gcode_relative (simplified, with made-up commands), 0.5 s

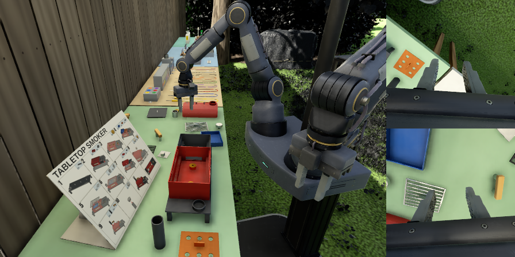R 397 -372 174, 0 1 -100, 98 21 0, 48. L 273 390 296, 0 0 -100, -34 94 0, 38. Base. Camera 618 729 675, -20 -85 -48, -97 23 -1

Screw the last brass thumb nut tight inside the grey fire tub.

T1 G91 G1 X-3.4 Y-143.1 Z-17.0 A-0.1 B0.1 C11.6 S48.0
